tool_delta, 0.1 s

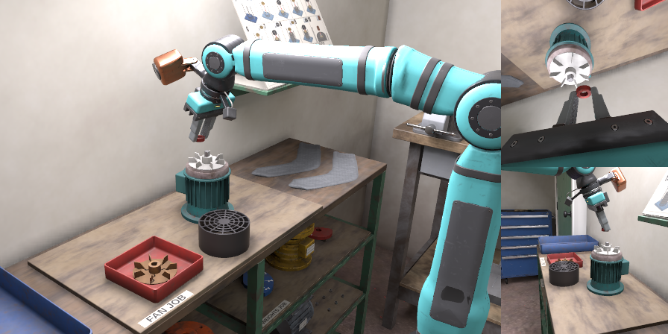R -115 418 1190, -30 91 30, -71 -1 -71, 25. Camera 654, 1 39 92, 100 -2 0

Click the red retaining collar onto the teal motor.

R505473515501500500475
